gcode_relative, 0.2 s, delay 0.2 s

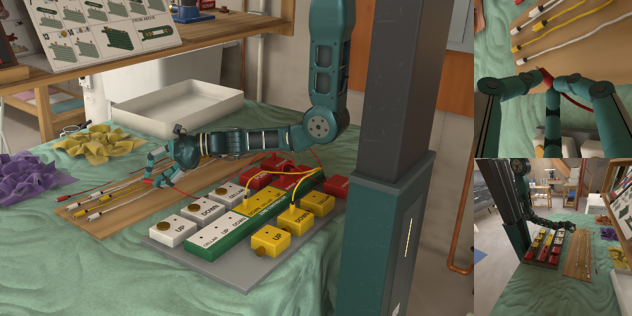R 468 142 887, 58 41 -71, -58 -41 -71, 12, tips 0 -23 153, 8 5 149, -8 5 149. Base. Camera -465 1075 1549, 53 -74 -42, -81 -59 2

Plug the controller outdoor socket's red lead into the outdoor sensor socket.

G91 G1 X0.0 Y0.0 Z0.0 A-0.1 B0.2 C-0.3 S0.0
